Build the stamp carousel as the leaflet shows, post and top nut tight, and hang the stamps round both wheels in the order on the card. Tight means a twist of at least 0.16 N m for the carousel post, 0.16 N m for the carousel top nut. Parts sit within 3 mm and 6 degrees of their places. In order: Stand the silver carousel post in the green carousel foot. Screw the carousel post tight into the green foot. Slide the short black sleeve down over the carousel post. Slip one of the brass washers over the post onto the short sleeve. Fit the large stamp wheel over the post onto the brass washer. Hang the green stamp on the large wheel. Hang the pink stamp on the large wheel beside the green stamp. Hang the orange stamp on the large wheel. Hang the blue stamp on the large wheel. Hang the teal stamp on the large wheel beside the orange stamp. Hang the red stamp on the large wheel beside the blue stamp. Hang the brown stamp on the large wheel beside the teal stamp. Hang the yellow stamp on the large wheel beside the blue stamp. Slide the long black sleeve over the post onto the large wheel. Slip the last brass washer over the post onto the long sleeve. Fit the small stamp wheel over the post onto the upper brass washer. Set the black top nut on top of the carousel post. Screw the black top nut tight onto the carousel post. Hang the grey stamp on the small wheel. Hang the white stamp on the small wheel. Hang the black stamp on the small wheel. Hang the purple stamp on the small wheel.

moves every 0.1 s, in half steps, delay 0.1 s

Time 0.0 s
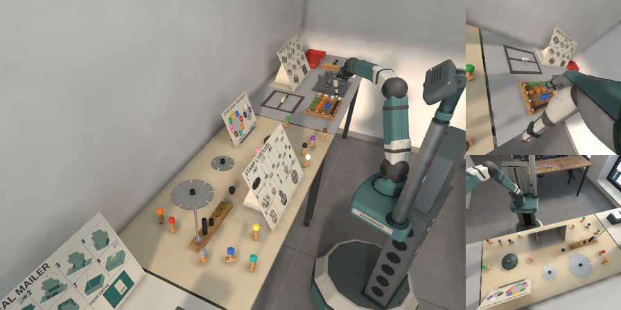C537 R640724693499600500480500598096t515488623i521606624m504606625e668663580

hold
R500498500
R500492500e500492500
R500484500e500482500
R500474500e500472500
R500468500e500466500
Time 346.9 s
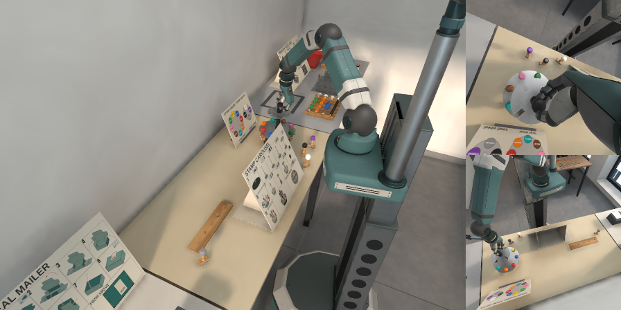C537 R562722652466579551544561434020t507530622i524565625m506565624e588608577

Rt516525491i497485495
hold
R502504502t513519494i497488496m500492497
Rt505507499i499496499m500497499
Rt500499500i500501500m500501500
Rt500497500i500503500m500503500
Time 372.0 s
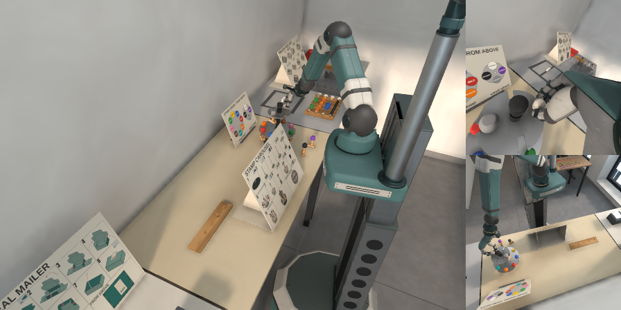C537 R572728659468594506519500598020t516528625i524564625m507564625e598606578

R504500458
R500500456500498500500
R494500456
R488506465498496500500
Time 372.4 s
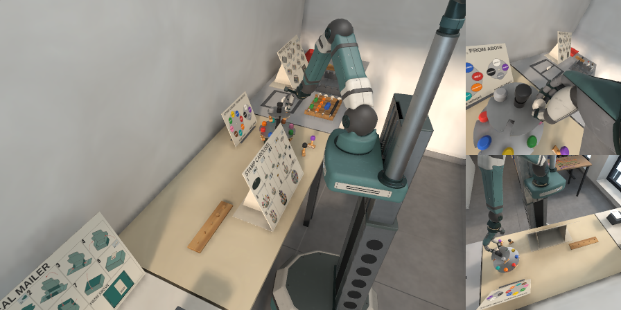C537 R572728651468594506518500598020t516528625i524564625m507564625e598603575

R487508477
R491508487
R496506494
R498504498
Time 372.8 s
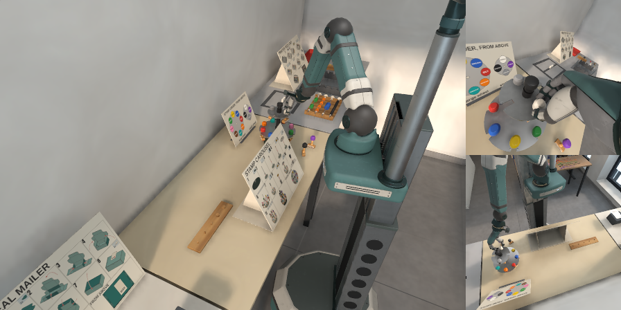C537 R570729646468594505516501599020t516528625i524564625m507564625e597603575

hold
hold
hold
hold
R502500500
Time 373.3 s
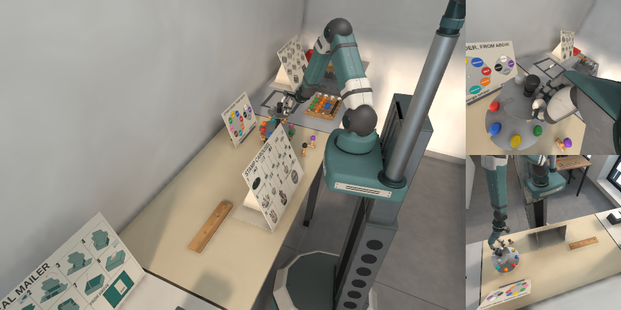C537 R571730646468595504516501599020t516528625i524564625m507564625e596603575

hold
Rt501507498i499497499m500497499
Rt500501500i500499500m500499500
Rt500498500i500502500m500502500
Rt500496500i500504500m500504500
Rt500494500i500507500m500508500
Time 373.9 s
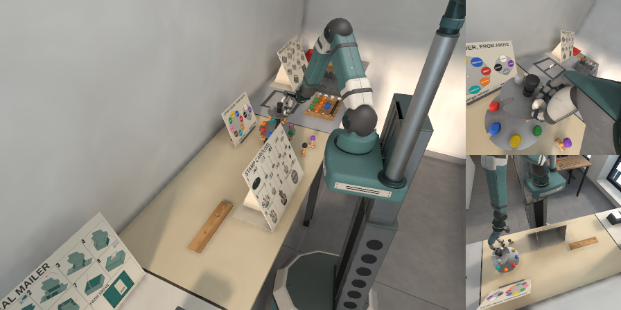C537 R571730646468595504516501599024t516526625i524565625m507565625e597603575

hold
R498500500m500504500
Rt499499500
hold
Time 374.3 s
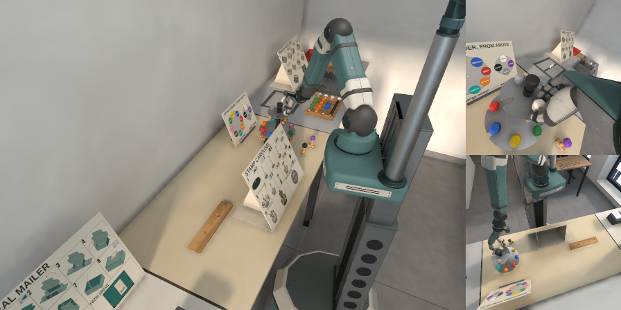C537 R570730646468594504516501599036t515521625i524571625m507572625e596603575

hold
Rt500501500
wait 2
R502492500
R504484498
R508470498
R514462497500502500500t500495500i499505500m500504500
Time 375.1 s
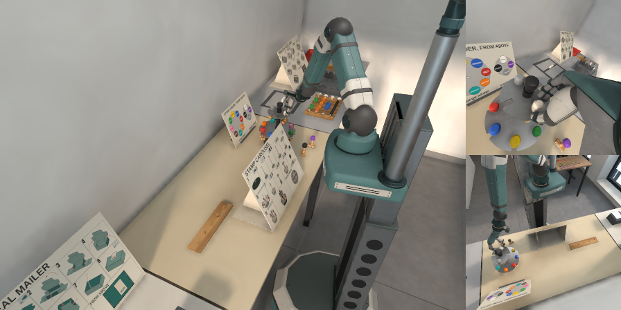C537 R571728646468595505516501599035t515522625i524571625m507572625e597601573

R526460493500504498500
R541468486500502496500
R555494477500500492500i500501500
R564524469501496486500
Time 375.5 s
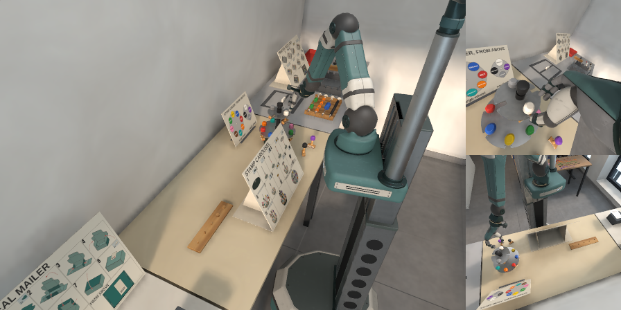C537 R577720644470595506518500598044t515518625i523576625m507576625e601596568

R564560461499490480500
R558588457497482476500
R549606453497478474500
R540612454497476474500
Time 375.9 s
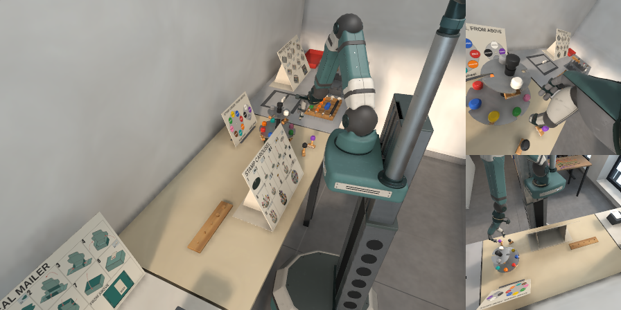C537 R590734636483598503509499600044t515517625i524576625m507576625e604603576

R530604460499476478500
R522590465499480482500
R513564475499484486500
R509540484498490492500
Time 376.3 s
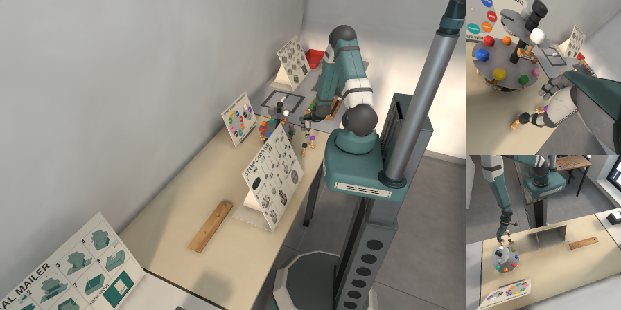C537 R596754628497600500493500600044t515517625i524576625m507576625e605616586

R504518494500496496500
hold
hold
R498498500
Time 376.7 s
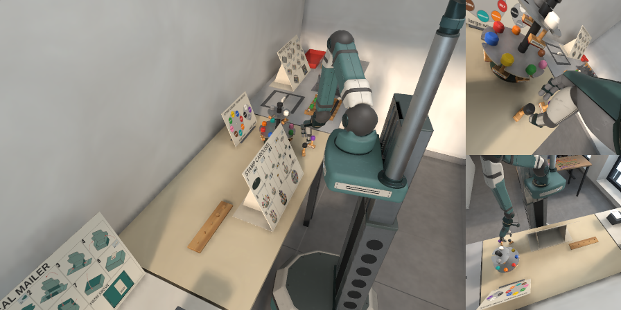C537 R597758627500600500490500599044t515517625i524576625m507576625e605618588

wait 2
R500500500
hold
R500502500
R500508500
R500514500
R498526500
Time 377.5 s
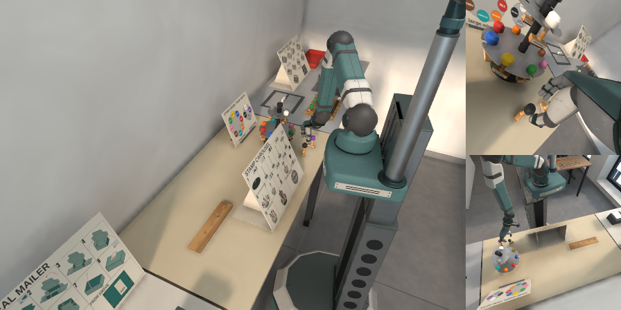C537 R597759627500600500490500599044t515517625i524576625m507576625e604619588

R498536500
R500538502
R500534502t500506500i500495500m500495500
R500524500
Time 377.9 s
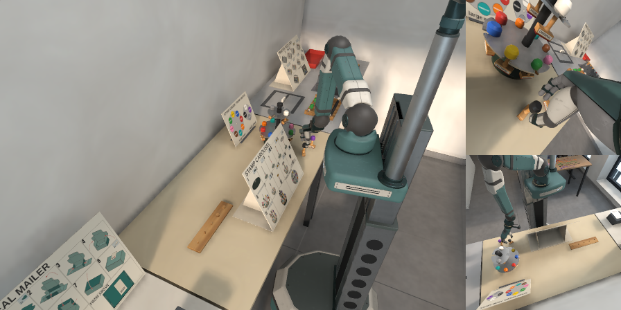C537 R597766627500600500490500599042t515518625i524575625m507575625e604626592

R500514500t500506500i500495500m500495500
R500506498t500506500i500495500m500495500
R500502500t500505500i500495500m500495500
Rt500505500i500495500m500495500
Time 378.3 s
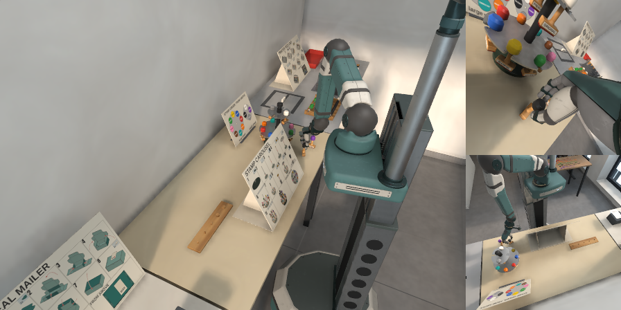C537 R597768627500600500490500599027t515526625i524568625m507568625e604628592

Rt500506500i500495500m500495500
Rt500505500i500495500m500495500
Rt500502499i500499500m500499500
Rt500506498i500499499m500498499
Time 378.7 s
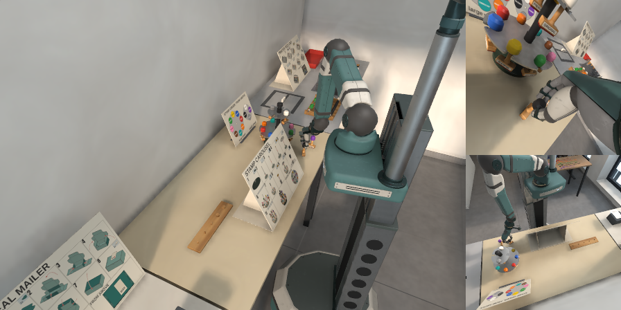C537 R597768627500600500490500599022t515528625i524564626m507564626e604628592

Rt501510497i499497499m500497498
Rt501512497i499495499m499495498
hold
Ri499494498m500494498
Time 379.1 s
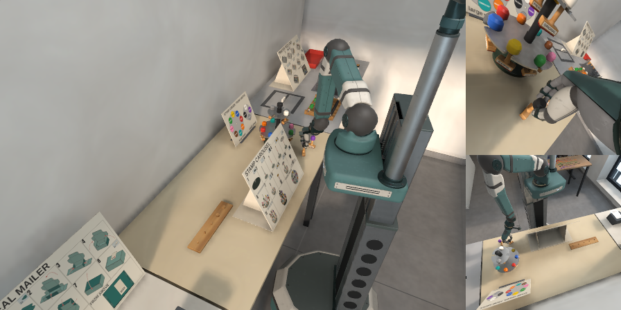C537 R597768627500600500490500599020t515530624i524565626m506565625e604628592

hold
hold
R500492500
R500482500
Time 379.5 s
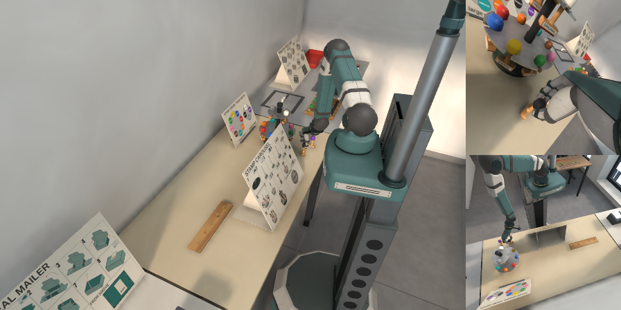C537 R596768627500600500490500599020t515530624i523564625m507564625e604627592

R500464500
R498446502
R497420514500498500500
R495402522
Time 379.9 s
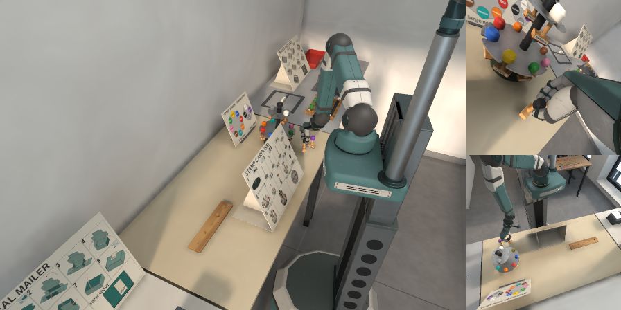C537 R596757628500600500490500599020t515530624i523564625m507564625e604617587

R492384536
R490376546
R485374557498498500500
R483376565
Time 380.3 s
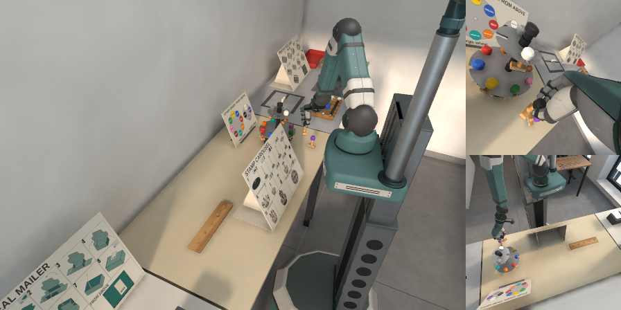C537 R594733637500600500489500599020t515530624i523564625m507564625e605600573

R476386579500496500500
R469400588500496500500
R461424602500494500500
R456452610500494500500
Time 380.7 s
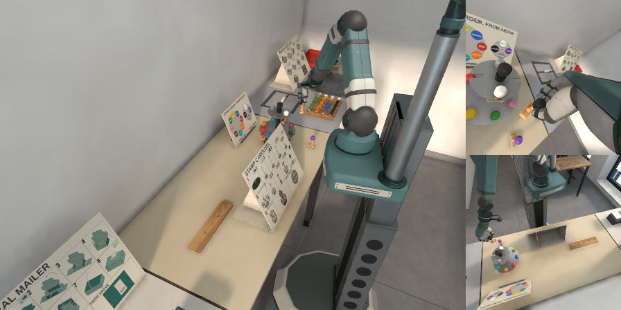C537 R588712655500600500486501599020t515530624i523564625m507564625e604595568

R450492610500494500500
R449524599502494500500
R456552570
R468564536502496500500
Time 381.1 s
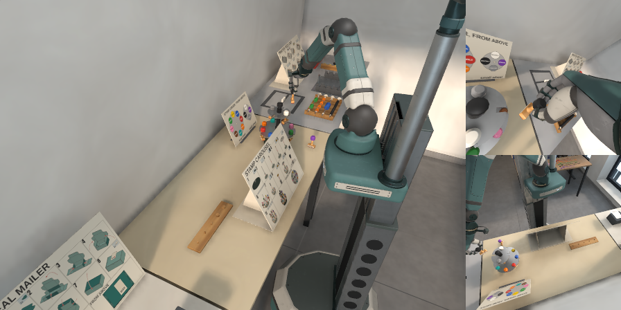C537 R579715674500600499482501598020t515530624i523564625m507564625e600607579

R480558503
R491544481502498500500
R497528476
R501514480
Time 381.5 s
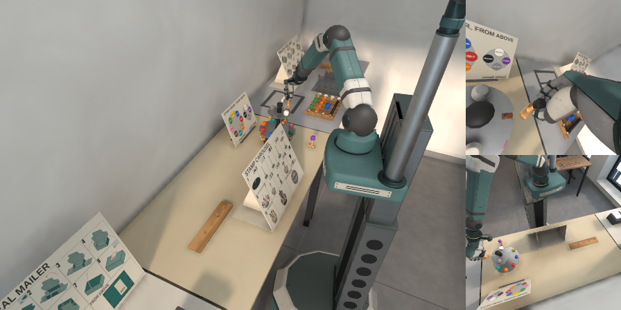C537 R576724673500600499480501598020t515530624i523564625m507564625e598611582

R501504488
hold
R500500498
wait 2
R496504494502498500500
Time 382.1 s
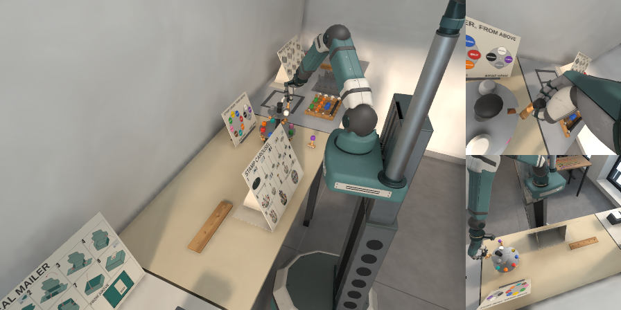C537 R576725671500600500480500598020t515530624i523564625m507564625e598611582

R493510486504498500500
R485514475506496500500
R480514469506494500500
R476510467506494500500
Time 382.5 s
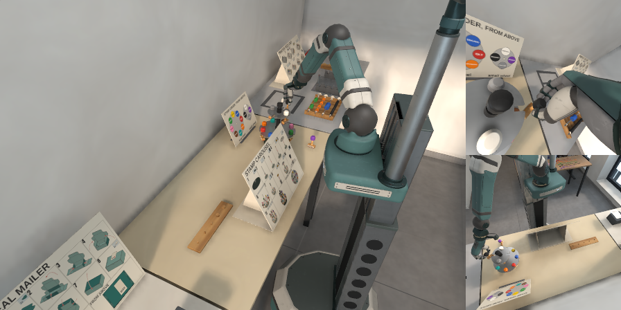C537 R574727667500600503477497597020t515530624i523564625m507564625e597610581

R476504471502494500500
R479500475500496500500
R483500477500496500500
R491500478
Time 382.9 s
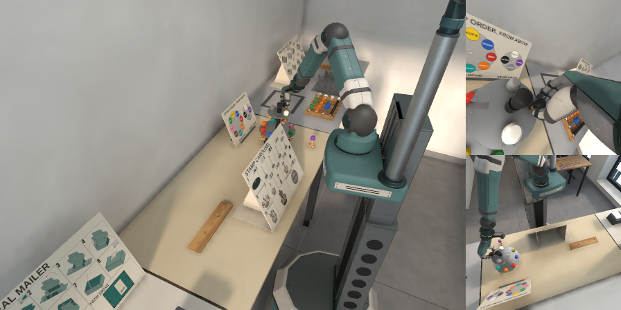C537 R570728662500600505474495596020t515530624i523564625m507564625e595608579

R499500476
R510500470
R514500465
R512504465
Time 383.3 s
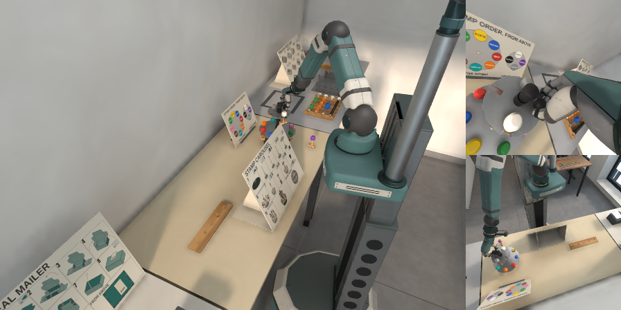C537 R571728656500600505474495596020t515530624i523564625m507564625e596605577

R505508472
R503510484
R500508494
hold
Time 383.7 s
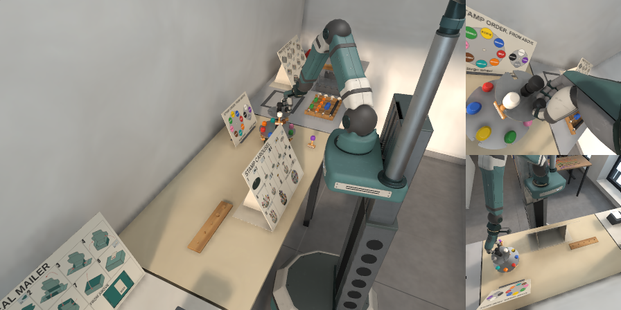C537 R572729652500600505474495596020t515530624i523564625m507564625e596604576

hold
R500500500
hold
hold
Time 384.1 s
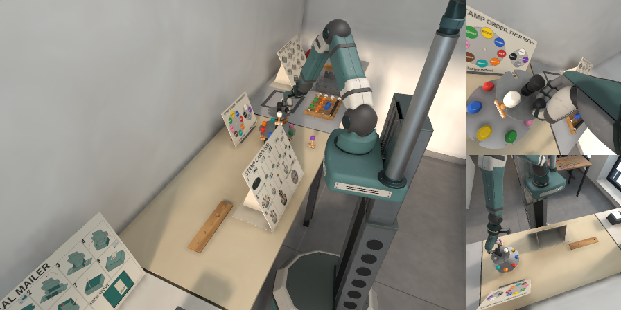C537 R572730652500600505474495596020t515530624i523564625m507564625e596605576

Rt500505499i500498500m500497499
Rt499500500i500499500m500499500
Rt500498500i500502500m500502500
Rt500496500i500504500m500504500
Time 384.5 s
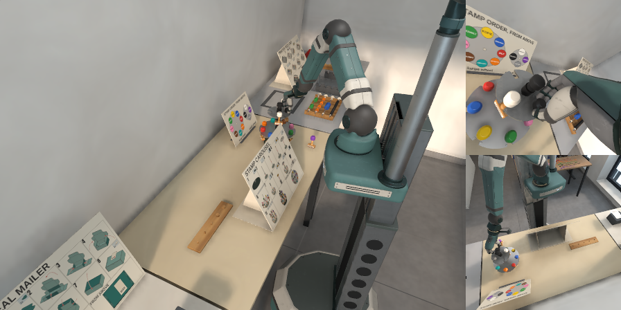C537 R572730652500600505474496596022t515528625i524565625m507565626e596605576

Rt500493500i500508500m500507500
Ri500506500
Rt500497500i500503500
hold
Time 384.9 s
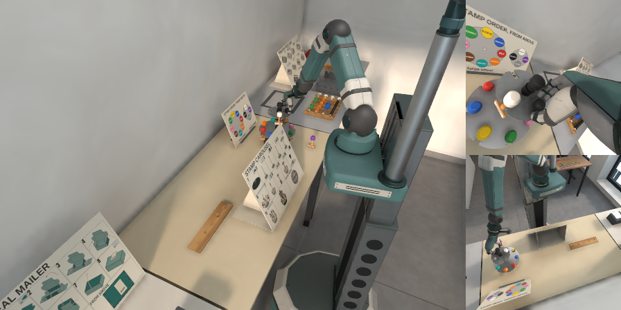C537 R572730652500600505474496596035t515522625i524572625m507572626e596605576

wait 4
R500492500
R500482500
R504468500
R512462503500498498500t500496500i500504500m500504500
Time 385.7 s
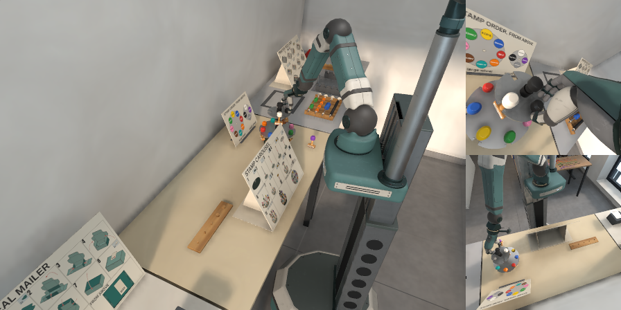C537 R572726652500600505474495596035t515522625i524572625m507572626e596602575

R532476510503494490500
R553504515505490484500
R579544516507486478500
R596576511507484472500
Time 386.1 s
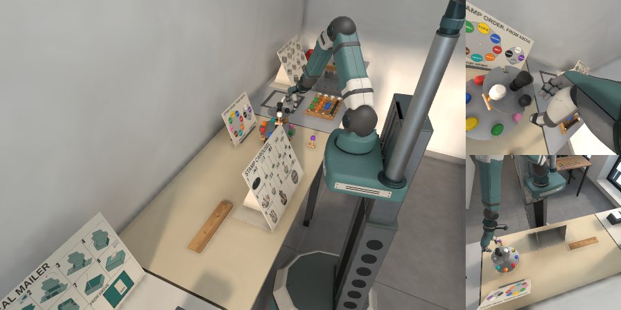C537 R583726655509599508467495594043t515518625i524576625m507576626e600603576

R599598491505484472500
R592604471505484474500
R575600450505488478500
R555586441503492484500
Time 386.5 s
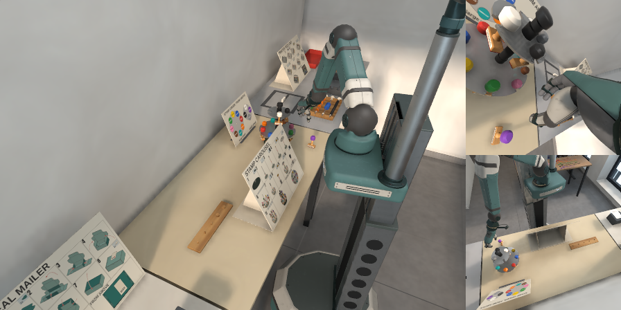C537 R601747650526596514457499590043t515518625i524576625m507576626e606614585

R533562448500496492500
R518538463500498496500
R509518480
hold
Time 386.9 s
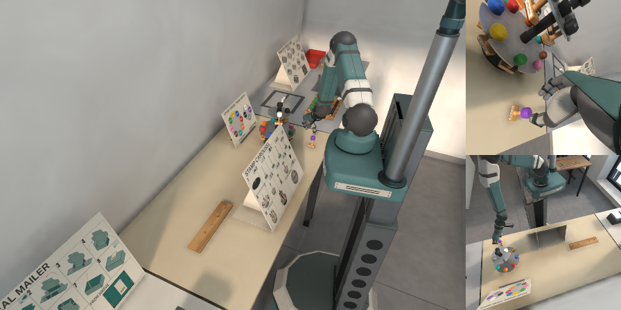C537 R606756642529594515455500589043t515518625i524576625m507576626e608619589

hold
R500500500
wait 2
R498500500
hold
R498500500
R498500500
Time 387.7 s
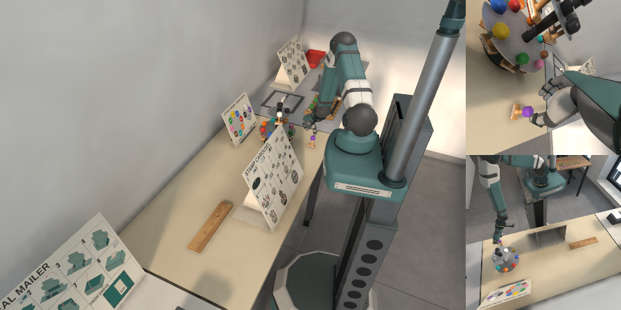C537 R605756642529595515455500589043t515518625i524576625m507576626e608619589

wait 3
R504508500
R506516502
R512530505500502500500
R516540507500504500500
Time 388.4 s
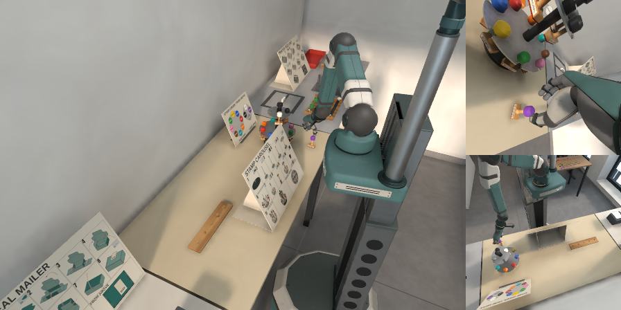C537 R606758642529594515455500589043t515518625i524576625m507576626e608622590

R518546507
R516540507502504500500t500507500i500495500m500494500
R510528505
R506516502t500507500i500495500m500494500
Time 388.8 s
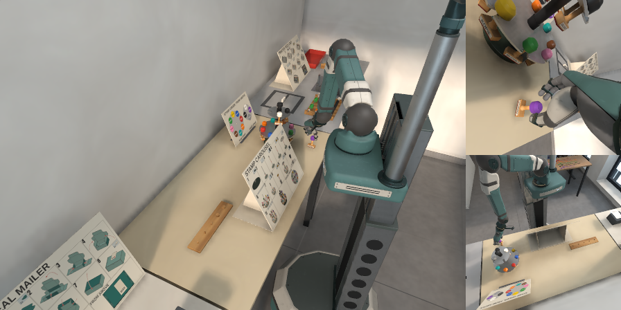C537 R609767644530594514458500591037t515521625i524574625m507573626e610630594

R502506502t500506500i500495500m500494500
Rt500505500i500495500m500494500
Rt500505500i500495500m500494500
R502500500t500501500i500495500m500499500
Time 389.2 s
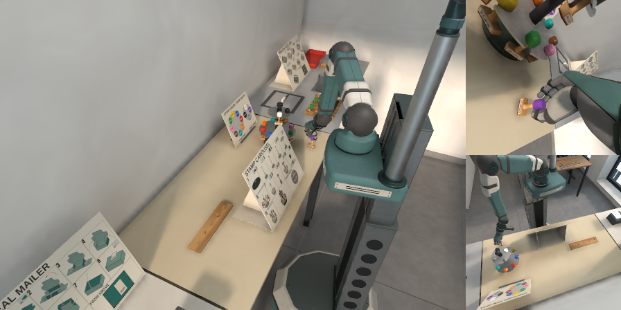C537 R610768644530594514458500591024t515528625i524567625m507566626e610631594

Ri500495500
R500500500t500500499i500495500
Rt501507498i500499499m499496498
Rt501512497i499498499m499494498
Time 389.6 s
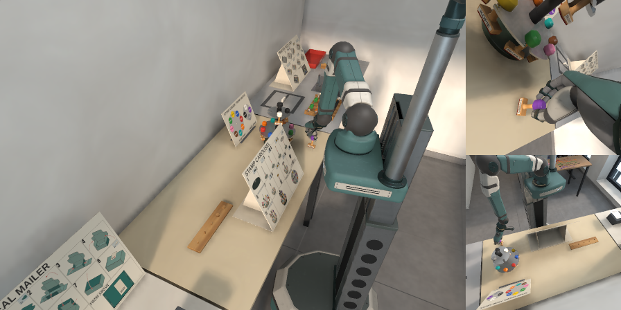C537 R610768644530594514458500591023t515527625i524563626m507566626e610631594

Rt501510498i499499499m500495499
Rt501509498i499497499m500495499
Rt500509498
Ri500496499
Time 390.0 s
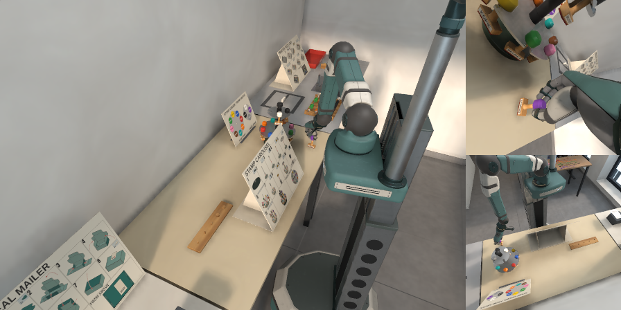C537 R610768644530594514458500591021t515529624i524564625m506565626e610631594

hold
Rm500494498
hold
Rt500510498
hold
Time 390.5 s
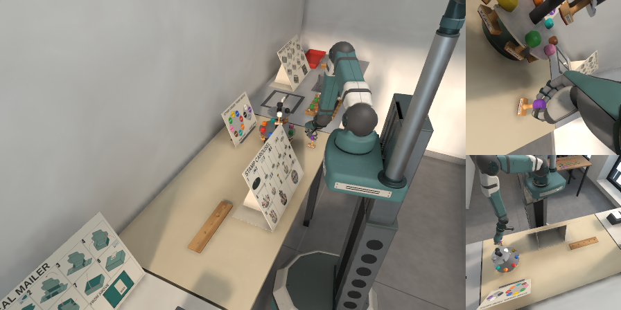C537 R610768644530594514458500591020t515529625i524564625m507565626e610631594

Ri499496499
hold
R502500498t501511497
Rm500493497
hold
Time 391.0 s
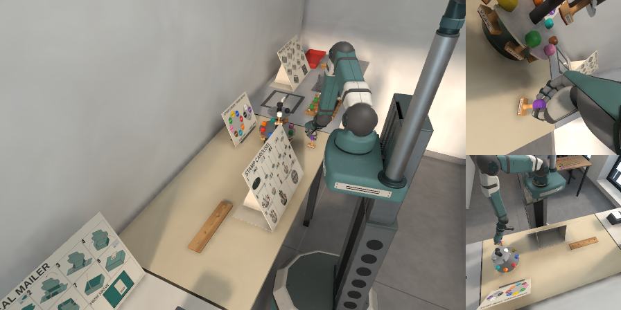C537 R610768644530594514458500591020t515529625i524564625m507565626e610631594

hold
R500492500i499495499
R500482500t500512497
R498464496
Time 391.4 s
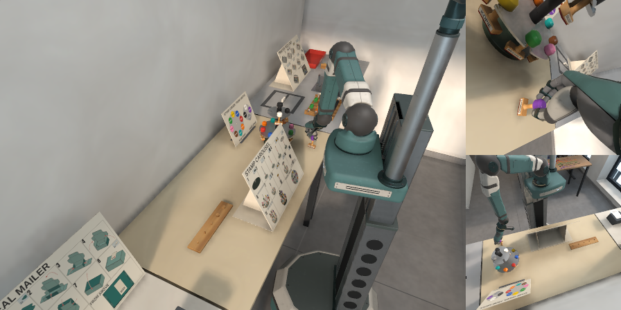C537 R610767644530594514458500591020t515529625i524564625m507565626e610630594

R499448488
R496432468498498500500
R489420447
R476412425500494500500
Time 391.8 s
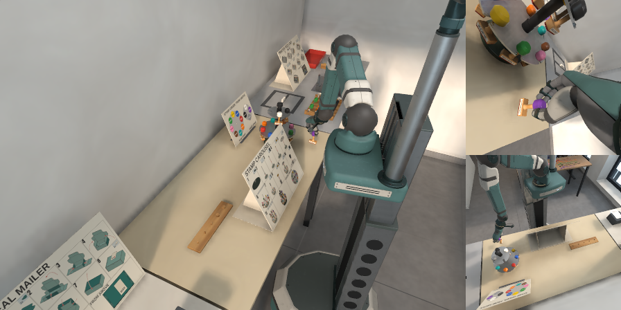C537 R609756640530594514457500590020t515529625i524564625m507565626e610616587

R463410412500490500500
R443412413500484500500
R422416424498478500500
R401424441498472500500
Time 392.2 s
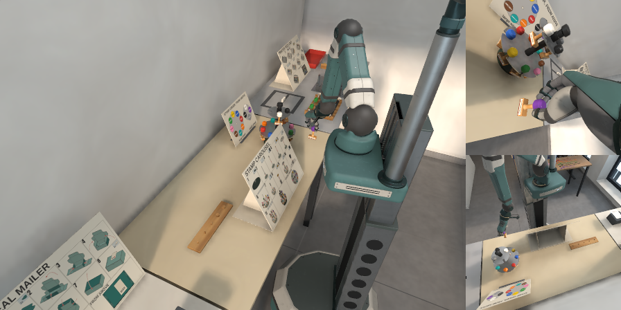C537 R600737623528594517449499586020t515529625i524564625m507565626e604598572

R384434458498468500500
R371446479498466500500
R360456499498466500500
R357468518500468500500
